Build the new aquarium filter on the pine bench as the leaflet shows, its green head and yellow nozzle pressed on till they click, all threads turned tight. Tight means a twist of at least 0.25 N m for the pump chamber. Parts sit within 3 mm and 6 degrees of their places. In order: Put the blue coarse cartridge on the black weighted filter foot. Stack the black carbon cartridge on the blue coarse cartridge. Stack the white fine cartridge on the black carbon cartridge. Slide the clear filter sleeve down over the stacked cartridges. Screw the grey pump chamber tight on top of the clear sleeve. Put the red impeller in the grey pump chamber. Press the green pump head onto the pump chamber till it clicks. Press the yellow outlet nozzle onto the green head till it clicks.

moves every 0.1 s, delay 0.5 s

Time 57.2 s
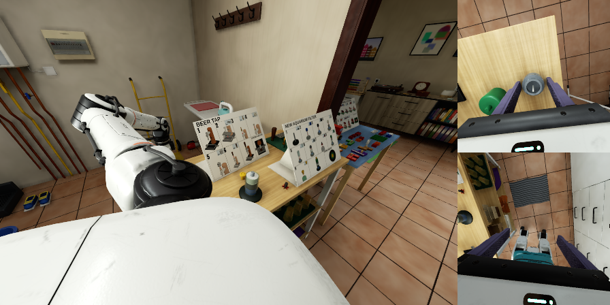C533 R571540255500600500524500403128e562485181 L424629405500600500451500587059e425530336 E577532

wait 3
L500493500500497500500
L500483500500494500500
L501470499500489500500
L502460498500484500500
L507457497499482500500
L512459496499482499500
L518465494500481500500
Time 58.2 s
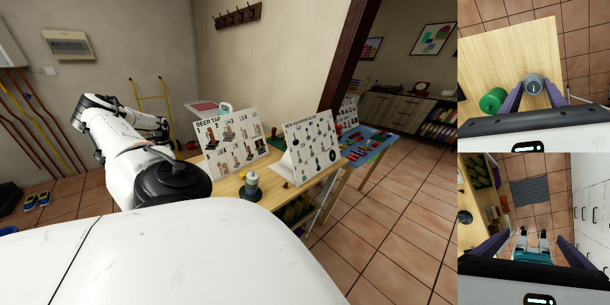C533 R571540255500600500524500403128e562485181 L424628405500600500450500587056e425529336 E577532

L522469492500481500500
L528474490500481499500
L533479488500481499500e505480492
L538484487499481500500
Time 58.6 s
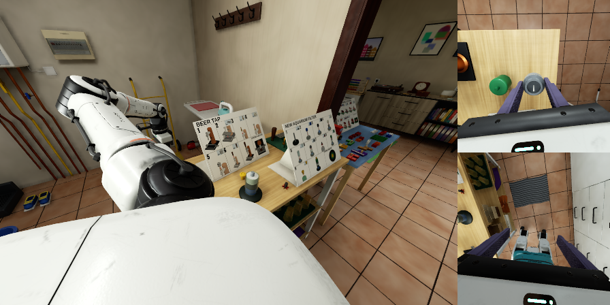C532 R571540255500600500524500403128e562485182 L425612404500600500432500574056e425519333 E577532

L543488485499481500500
L547493484500481499500
L548494483500481499500
L549495482500481499500
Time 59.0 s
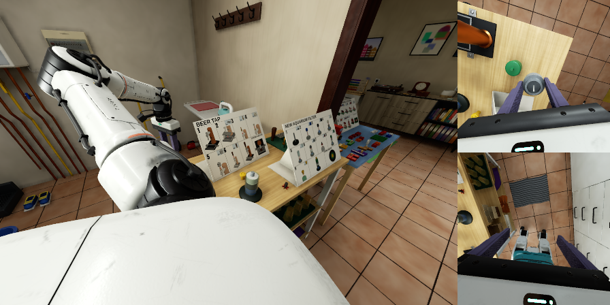C532 R571540255500600500524500403128e562485181 L435598401500600501414499551056e428508329 E577532

L550496482500480499500
L550497483500480499500
L549497483499481499500
L550498482499481499500e518494507
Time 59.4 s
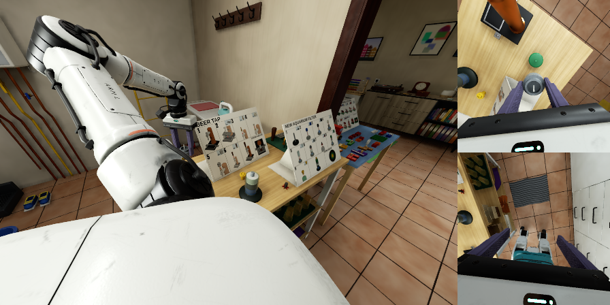C533 R571540255500600500524500403128e562485181 L453593395499600500403499525056e433498327 E577532

L550499482500481499500e509504511
L549500482500481500500e505511515
L549500483500480499500e510509517
L550500483500480499500e521502515
